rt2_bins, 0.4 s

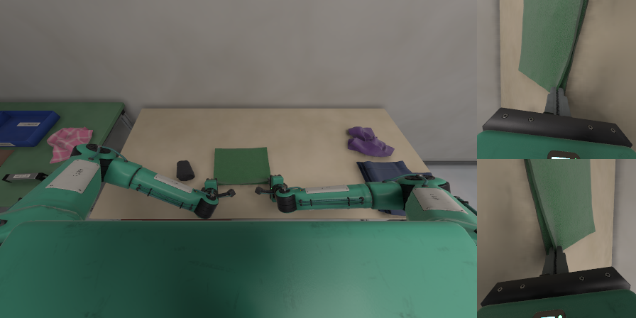R 459 -156 825, 71 10 -70, 70 3 71, 3. L 443 113 825, 72 -2 -69, -69 -4 -72, 3. Base. Head 0 57. Camera 124 0 1549, 54 0 -84, 0 -100 0

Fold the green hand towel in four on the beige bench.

0 129 128 129 127 127 128 255 129 129 129 128 128 129 249 128 128 128 128 128
